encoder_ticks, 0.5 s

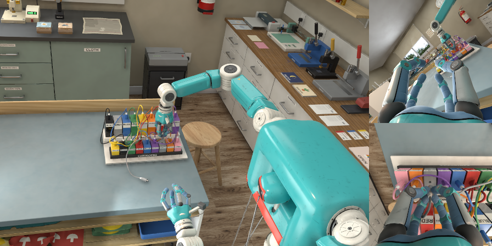R joints 24 95 -36 95 96 -76 52, 368 -573 115, 0 2 -100, 72 -70 -1, 5, tips 0 -11 123, 11 0 123, 0 8 122, -9 0 122. L joints 60 21 -84 82 -131 -33 -75, 416 -149 184, 8 -96 25, -100 -8 0, 30, tips 0 22 123, 22 0 123, 0 -22 123, -22 0 123. Torso joints 512. Base. Camera 710 752 1123, -26 -78 -56, -97 23 12
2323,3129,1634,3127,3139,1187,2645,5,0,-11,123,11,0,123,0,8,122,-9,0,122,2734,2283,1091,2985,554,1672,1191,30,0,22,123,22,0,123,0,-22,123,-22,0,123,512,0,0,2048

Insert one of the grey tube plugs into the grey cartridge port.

2313,3111,1625,3124,3121,1205,2649,0,0,16,102,-26,0,90,0,-26,90,25,0,91,2734,2283,1091,2985,554,1672,1191,31,0,21,124,23,0,123,0,-23,123,-22,0,123,512,0,0,2048
